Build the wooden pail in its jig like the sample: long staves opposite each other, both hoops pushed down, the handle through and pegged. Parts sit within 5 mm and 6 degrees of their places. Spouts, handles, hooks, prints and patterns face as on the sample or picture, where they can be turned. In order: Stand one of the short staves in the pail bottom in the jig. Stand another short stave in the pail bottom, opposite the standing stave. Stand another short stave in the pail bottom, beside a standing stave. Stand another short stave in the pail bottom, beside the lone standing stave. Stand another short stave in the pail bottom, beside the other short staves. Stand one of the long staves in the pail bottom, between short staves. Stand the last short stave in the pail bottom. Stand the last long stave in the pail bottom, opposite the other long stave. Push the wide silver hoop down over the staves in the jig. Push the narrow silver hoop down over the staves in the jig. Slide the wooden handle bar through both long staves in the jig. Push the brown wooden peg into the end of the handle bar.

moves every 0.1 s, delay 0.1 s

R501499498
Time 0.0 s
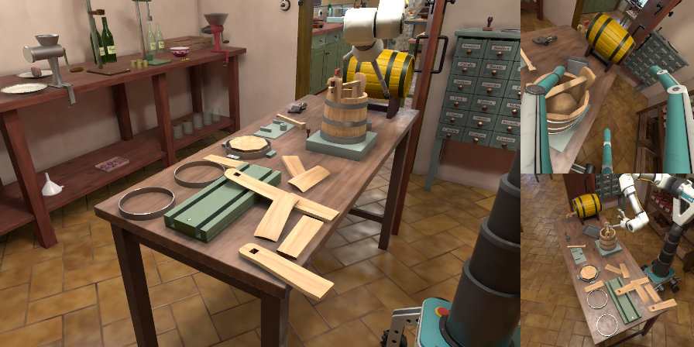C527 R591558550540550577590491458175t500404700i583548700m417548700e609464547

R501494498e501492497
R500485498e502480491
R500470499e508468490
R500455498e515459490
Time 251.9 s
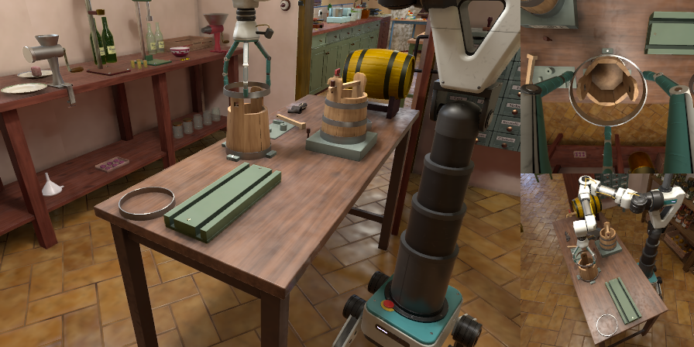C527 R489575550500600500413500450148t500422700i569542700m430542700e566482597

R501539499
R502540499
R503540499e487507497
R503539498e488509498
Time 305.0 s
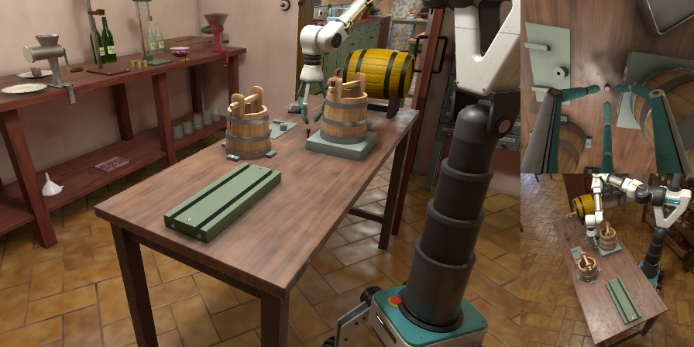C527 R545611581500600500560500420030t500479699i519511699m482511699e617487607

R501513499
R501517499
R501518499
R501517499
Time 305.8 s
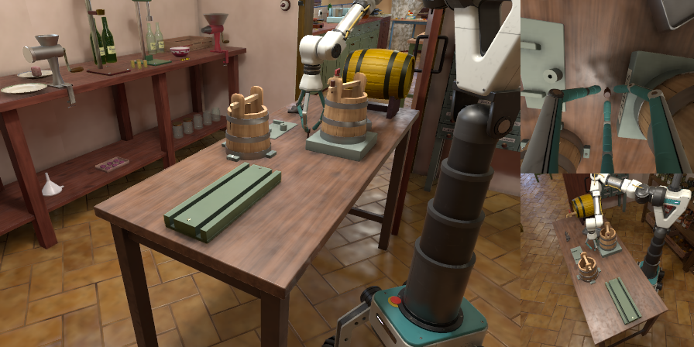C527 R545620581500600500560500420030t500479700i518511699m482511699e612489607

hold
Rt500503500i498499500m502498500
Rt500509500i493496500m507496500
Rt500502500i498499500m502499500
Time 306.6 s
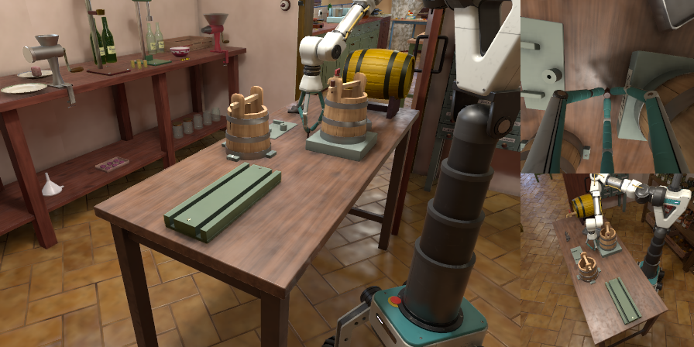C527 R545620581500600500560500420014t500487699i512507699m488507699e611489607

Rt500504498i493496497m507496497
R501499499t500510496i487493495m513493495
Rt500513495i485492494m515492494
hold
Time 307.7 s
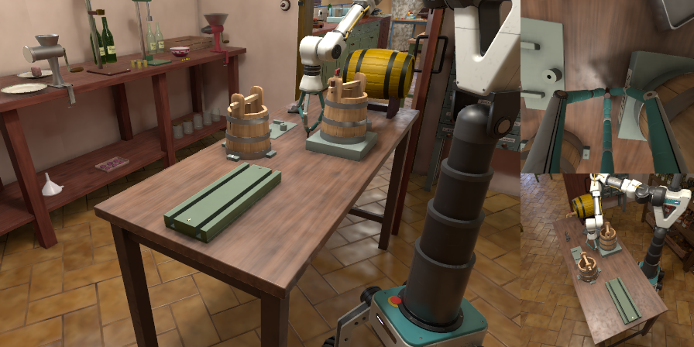C527 R545619581500600500560500420010t500489698i510506698m490506698e612488607

R500468498501501500500e517494500
R496457496501506500500e521496500
R492448494500511500500e519496499
R486448491500517500500e510499499
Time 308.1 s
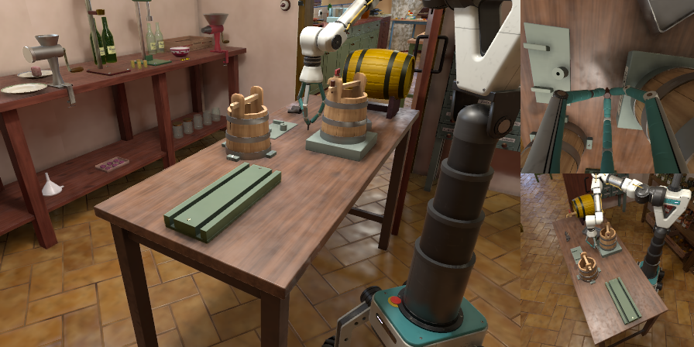C527 R544610580500600500557501418010t500489698i510506698m490506698e616487607

R480454487500521499500e501502501
R476463485500524499500
R472469483500526500500
R471473483500527500500
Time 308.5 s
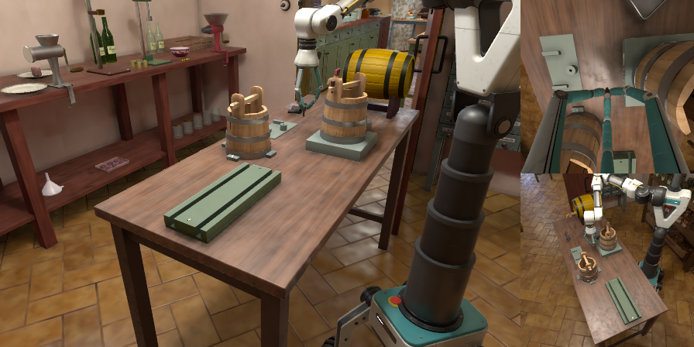C527 R538597577500600500538500408010t500489698i510506698m490506698e618487607

R471474483500527500500
R471474482500527500500
R471474481500527500500
R472474479500527500500
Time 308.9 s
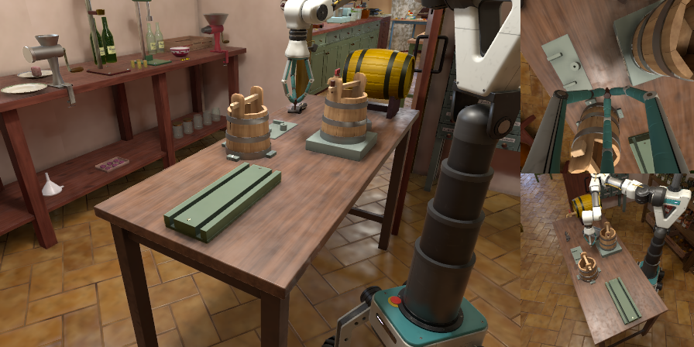C527 R529589572500600500511500401010t500489698i510506698m490506698e611489607

R473475477500528500500
R475475473500528500500
R477475470500528500500
R479474467500527500500
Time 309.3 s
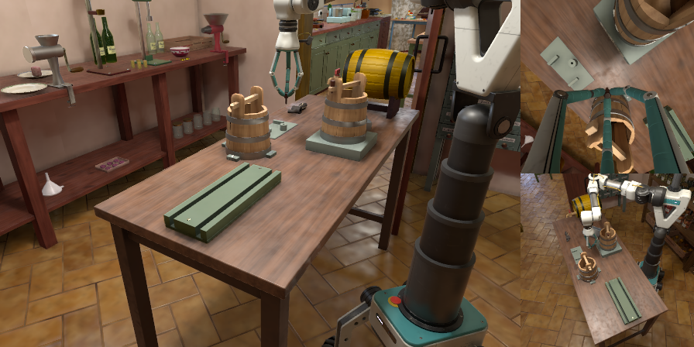C527 R521582565500600500481500402010t500489698i510506698m490506698e603492606

R480474465500527500500
R481474464500527500500
R481474463500527500500
R481474463500528500500
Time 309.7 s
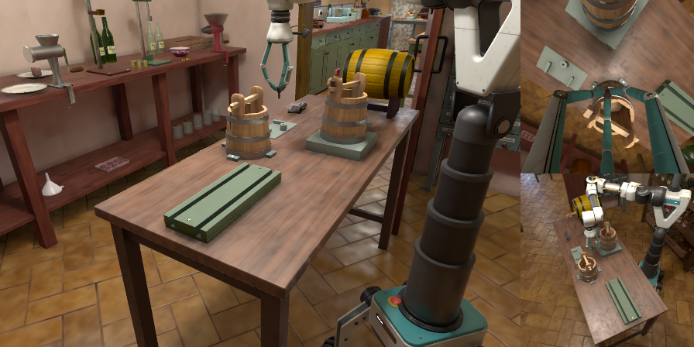C527 R514574555500600500454500411010t500489698i510506698m490506698e593495604

R481474463500528501500
R481474463500528501500
R480475463500527500500i487491494m513490494
R478477466500527500500
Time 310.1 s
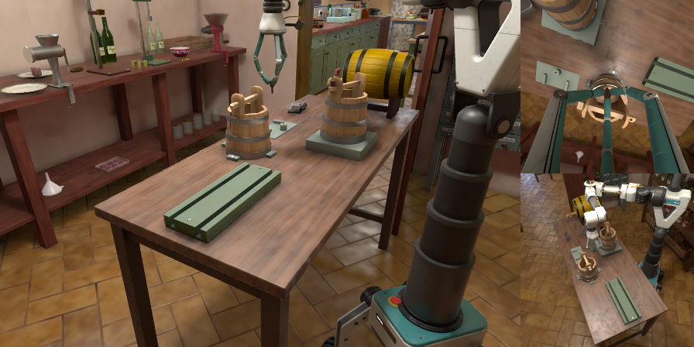C527 R508567544500600500430500428010t500489698i510506698m490506698e582497601

R475480469500527500500e464502483
R471486475500527500500e466501483
R467491480500528501500e468500482
R462497486500528501500
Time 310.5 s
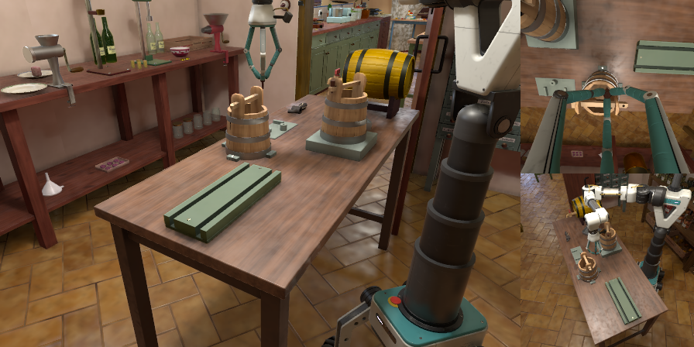C527 R498561534500600500411501454010t500489698i510506698m490506698e567498594

R458500490500528501500
R456503493500527501500
R457506494500526501500
R463511495500523501500
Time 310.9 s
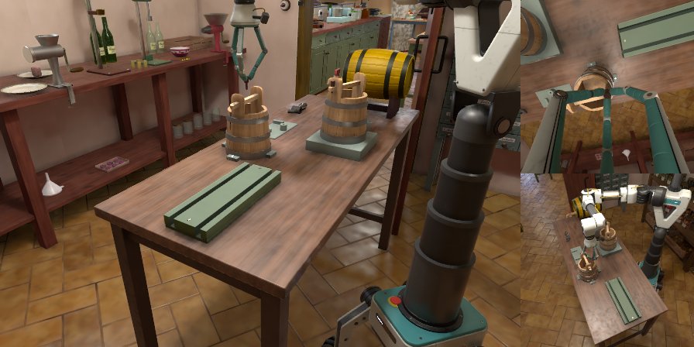C527 R485562531500600500402500482010t500489698i510506698m490506698e557500587

R472515496500519501500
R484517497500514501500
R493516499500509501500
R499512499
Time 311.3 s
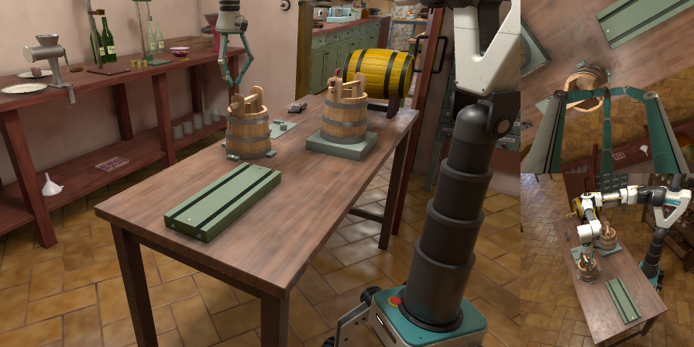C527 R478566531500600500400500498010t500489698i510506698m490506698e553501584

hold
hold
hold
hold
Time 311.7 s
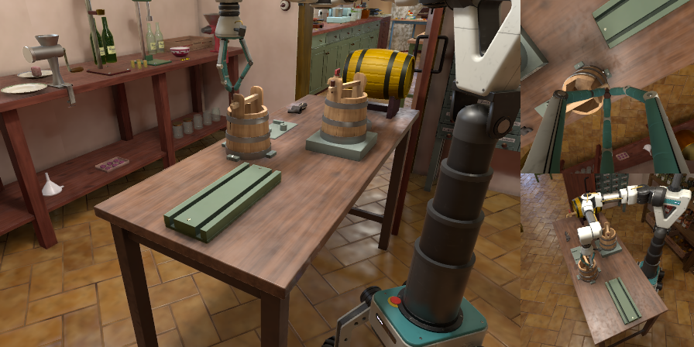C527 R477569531500600500400500501010t500489698i510506698m490506698e553502583

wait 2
R502499500
R502501502i488490495m514491494
R503504505
R504507507
R504508506
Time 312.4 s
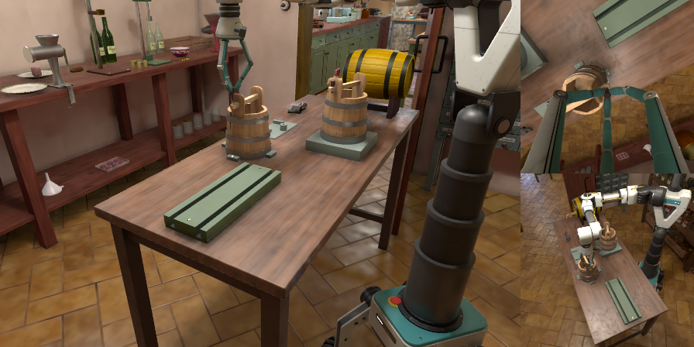C527 R478570532500600500400500501010t500489698i510505698m490506698e554503584

R504508504
R503507501
R502506500
R502505499
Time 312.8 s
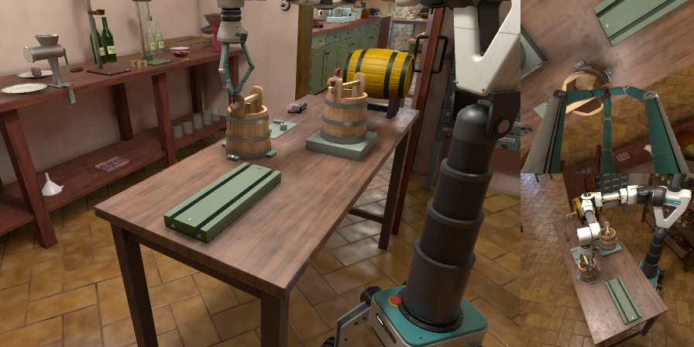C527 R478573533500600500400500501010t500489698i510505698m490506698e555503585

Ri487492494
hold
hold
R501500499
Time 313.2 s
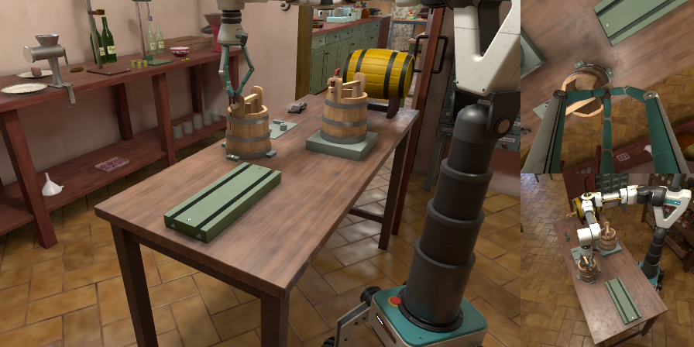C527 R478574533499600500400499501010t500489698i510506698m490506698e555504585

hold
hold
R501501499t500518493i479486490m522485489
R502502499t500523490i472483486m529482485
R502504499t500524490
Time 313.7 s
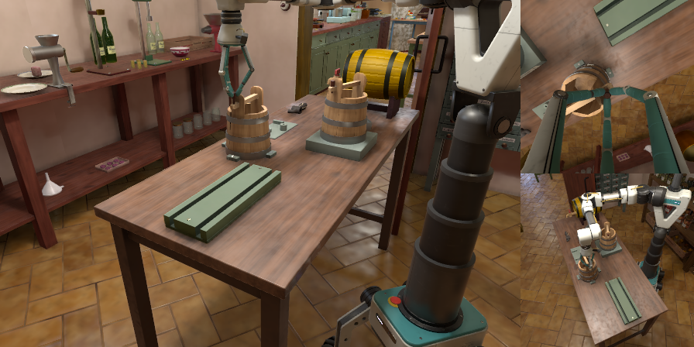C527 R478574533500600500400500501009t500489698i510505698m491506698e555504585

R502506499i471482485m529481484
R502506499
R502506499
hold
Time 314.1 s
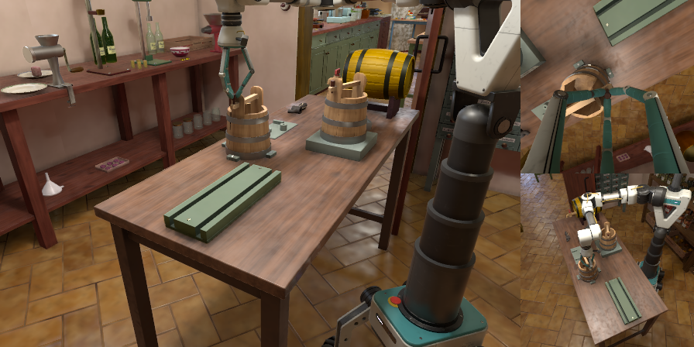C527 R478576533499600500400499501009t500490697i509506698m491506698e555504585

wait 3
R502499499t500521491i474483486m526482486
Rt500515495i481488492m519487492
Rt500505499i494496498m507496498
Rt500499500i501500500m500501500
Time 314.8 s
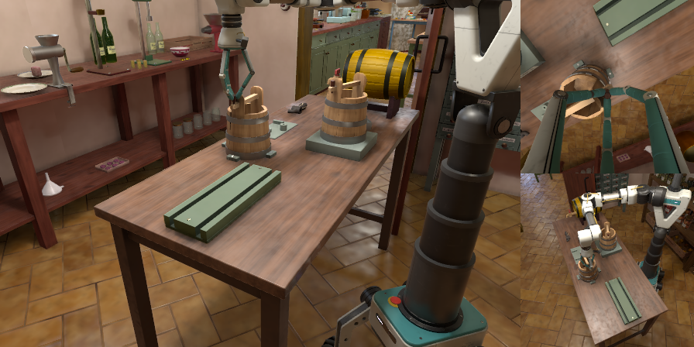C527 R478576533499600500400499501010t500489698i510506698m490506698e555504585

Ri501501500m499500500
Rt500499500m499500500
hold
R501497500
R501490499t500500499m501500499
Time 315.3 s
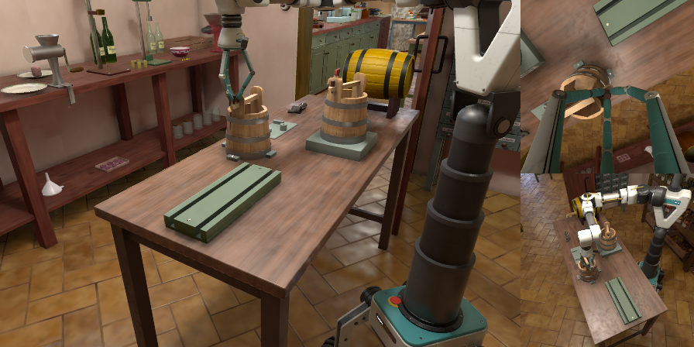C527 R478577533500600500400500501014t500487698i511507698m488507699e555504585

R501483499
R501479499
R502479499
R502485499t500499501i502501500m498501501
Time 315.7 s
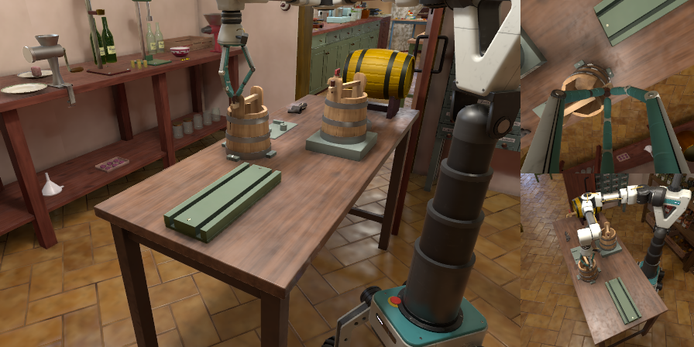C527 R478572533499600500400499501013t500487697i511507698m489507698e555503585

Rt500497502i503501501m497501501
R501495499t500497502i503501501m497501501
Rt500499501i500499501m500499501
Rt500504501i497498501m503498501
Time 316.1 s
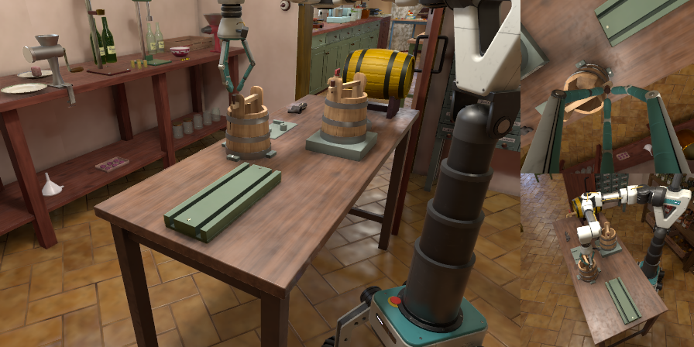C527 R478570533500600500400500501019t500484699i514508699m486508699e555503585

Ri496498500
Rt500505500i495498500m504498500
Rt500506500i495497500m505497500
Rt500506500i495497500
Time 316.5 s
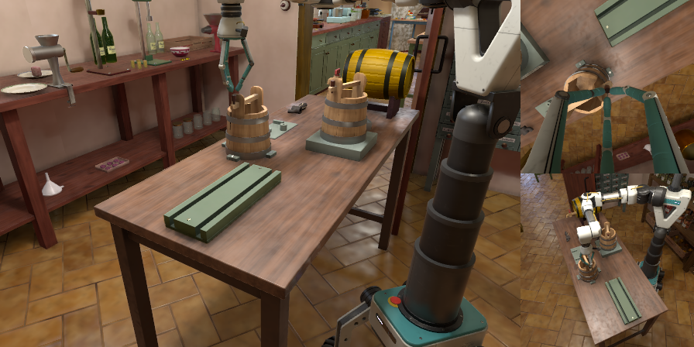C527 R478570533500600500400500501010t500489700i510506700m490506700e555503585

Rt500505500i495497500m505497500
Rt500504500i496497500m505497500
R502499499t500505498i494497498m506497498
R502500499t500507498i493496497m507496497
R502502499i492496497
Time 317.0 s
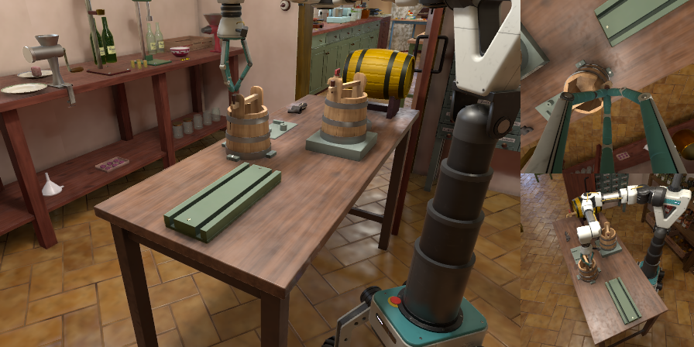C527 R478570533500600500400500501000t500495700i505503701m495503700e555503585

R502504499
R501507499t500506498
R501509499i493495497
R501510499e500501500
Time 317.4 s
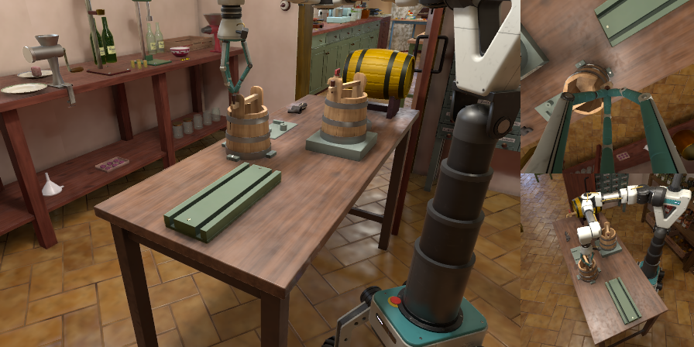C527 R479571533500600500400500501000t500495700i505504700m495503700e555503585

R502510500
R502510500t500508497i490494496m509494496
R502509500t500513495i484490493m516491493
R501508500t500516493i481488491m519489491
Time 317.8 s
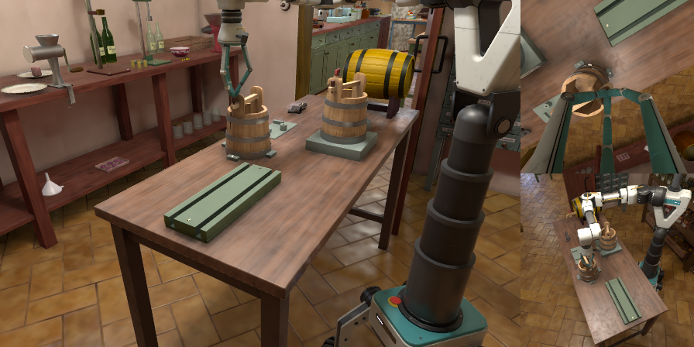C527 R478574533499600500400499501000t500496700i505503700m495503700e555504585

hold
R502504500501500499500
hold
hold
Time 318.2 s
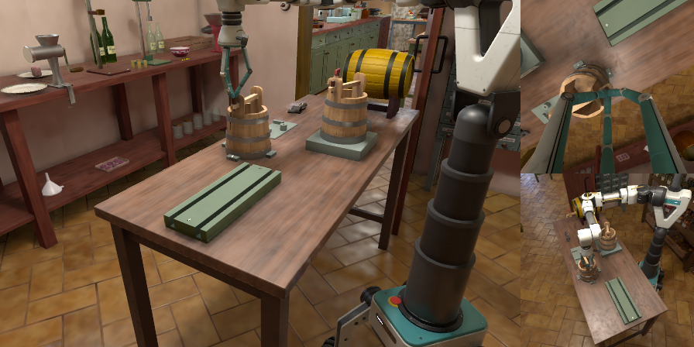C527 R478575533499600500400499501000t500496699i504503700m496503700e555504585

hold
R502505500
R502506500
R502507500
R502508500
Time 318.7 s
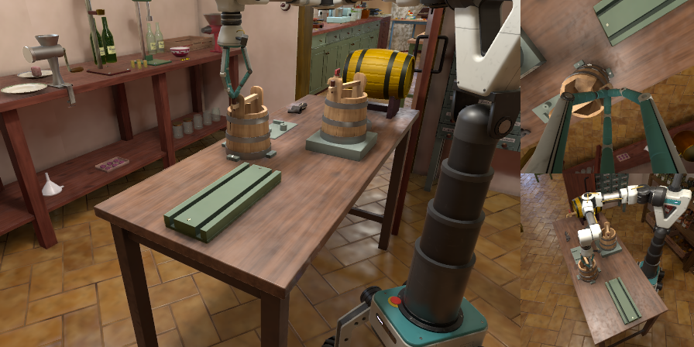C527 R478575533499600500400499501000t500496699i504503700m496503699e554504585

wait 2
Rt500519492i477486488m523486488
R502506500t500530485i463478477m536478478
R502503500t500538479i454473468m545473468
R502501500t500538479m546473468
